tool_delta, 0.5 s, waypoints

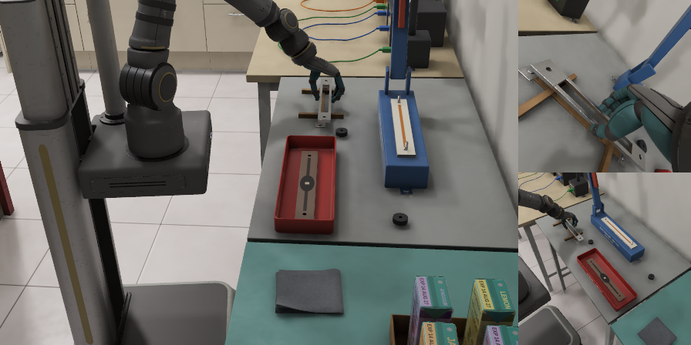R 140 697 1483, 0 100 -1, 99 0 -10, 25, tips 13 20 104, 18 58 105, 3 58 105. Base. Camera 729, -2 52 85, 100 4 0

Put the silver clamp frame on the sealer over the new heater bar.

R399552454500500500485t501514497i499491498m500495498 B500500500
